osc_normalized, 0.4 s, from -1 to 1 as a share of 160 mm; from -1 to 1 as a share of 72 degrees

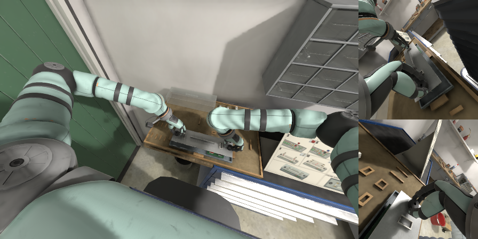R 364 -127 1047, 0 0 -100, -11 -99 0, 20, tips 12 21 105, 20 54 106, 5 54 105. L 360 132 1049, 0 0 -100, -10 100 0, 18, tips 13 -22 105, 21 -52 106, 5 -55 106. Base. Head 18 52. Camera 66 24 1561, 58 19 -79, 31 -95 0

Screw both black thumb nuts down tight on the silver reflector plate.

[0.000, 0.000, 0.000, -0.001, 0.001, -0.177, 0.94, 0.011, 0.105, -0.032, -0.004, -0.044, -0.018, -0.006, -0.023, -0.018, -0.003, 0.003, -0.003, -0.001, 0.003, -0.157, 0.97, 0.007, -0.083, -0.030, -0.009, 0.029, -0.018, 0.000, 0.041, -0.013, 0.000, 0.000, 0.000, 0.000, 0.000]
